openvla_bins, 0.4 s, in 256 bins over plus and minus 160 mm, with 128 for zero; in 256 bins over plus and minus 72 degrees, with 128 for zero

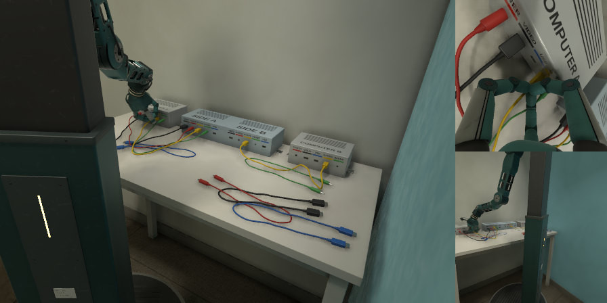R -316 -132 1224, 26 60 76, 96 -16 -21, 0, tips 0 -10 137, 5 3 134, -9 5 137. Base. Camera 454, 5 -90 -43

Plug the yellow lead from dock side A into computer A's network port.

128 128 128 128 128 128 36 128 116 134 141 135 135 113 137 136 128 128 128
